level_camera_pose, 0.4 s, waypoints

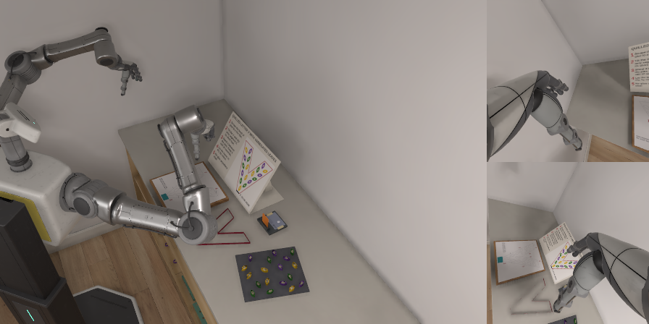R -139 1057 1226, 0 100 0, 32 0 95, 104, tips 9 -10 133, 26 112 135, 7 113 135, -11 43 71. L -469 1055 1617, 0 100 0, -32 0 -95, 104, tips 9 10 133, 25 -112 135, 6 -113 135, -11 -113 131. Base. Camera 1547, 1 68 73, 100 -1 0
R465764556500600500532500595104t500500500i500500500m500500500r500500500 L383764654500600500468500405104t500500500i500500500m500500500r500500500 B500500500

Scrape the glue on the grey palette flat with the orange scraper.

R466764556500600500532500595104 L383763654500600500468500405104 B506505520
